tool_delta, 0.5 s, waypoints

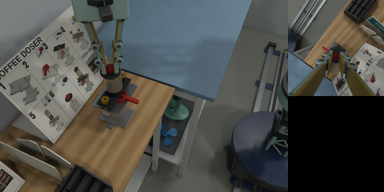R -95 514 544, 0 100 -1, -100 0 -10, 20. Camera 1629, 0 77 64, 100 0 0

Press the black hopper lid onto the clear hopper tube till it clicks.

R444501497501498500490
